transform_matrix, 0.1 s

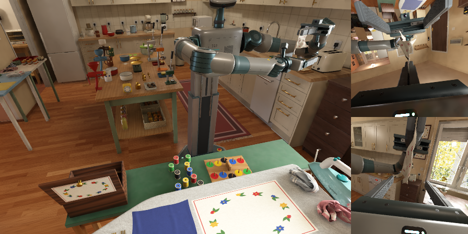R 456 289 1344, -34 94 0, 94 34 0, 111. L 472 217 1470, 35 -94 0, 94 35 0, 2. Base. Camera 1242 -607 1633, -82 21 -54, 27 96 -3
right matrix: -0.003 0.940 -0.340 0.456 0.001 0.340 0.940 0.289 1.000 0.003 -0.002 1.344; gripper: 0.111
left matrix: 0.001 0.935 0.354 0.472 -0.004 0.354 -0.935 0.217 -1.000 0.000 0.004 1.470; gripper: 0.002
base: 0.000 0.000 0.000

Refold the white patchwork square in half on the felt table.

right matrix: -0.002 0.940 -0.340 0.447 0.002 0.340 0.940 0.291 1.000 0.001 -0.002 1.364; gripper: 0.100
left gripper: 0.000
